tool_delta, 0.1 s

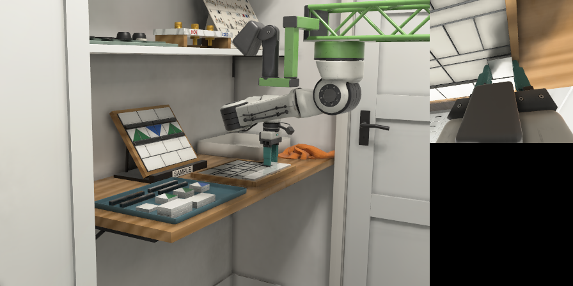R 223 404 2065, 0 100 0, 53 0 85, 48. Base. Camera 438, 0 16 99, 100 -1 0

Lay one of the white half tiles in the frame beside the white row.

R499500501500500500515 B500500500
